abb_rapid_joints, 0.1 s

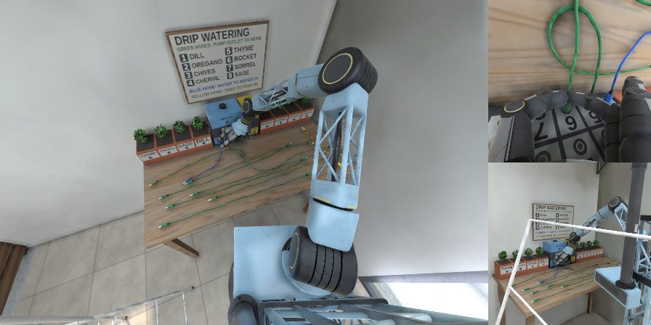R joints 18 53 42 97 -18 35 -90, 747 241 836, 0 38 -92, -40 85 35, 0, tips 0 -15 159, 30 105 172, 0 7 160, -30 95 176. Torso joints 463. Base. Head -2 54. Camera 13 201 1605, 59 -2 -81, -3 -100 0
MoveAbsJ [17.7,53.2,41.9,97.2,-18.1,35.0,-89.7], vmax, fine, tool0;
g_MoveTo 0.0;
Set_thumb [0.0,-15.3,158.7];
Set_index [30.3,105.1,172.2];
Set_middle [0.0,7.4,159.6];
Set_ring [-30.3,95.2,176.0];
Set_torso [463.0];
Set_base [0.0,0.0,0.0];
Set_head [-1.6,53.7];

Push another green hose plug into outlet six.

MoveAbsJ [18.2,53.0,42.2,98.0,-18.3,34.6,-90.2], vmax, fine, tool0;
g_MoveTo 4.7;
Set_thumb [0.0,-18.3,157.2];
Set_index [30.3,122.5,158.7];
Set_middle [0.0,14.9,159.2];
Set_ring [-30.3,119.4,160.8];
Set_base [0.4,0.0,0.0];
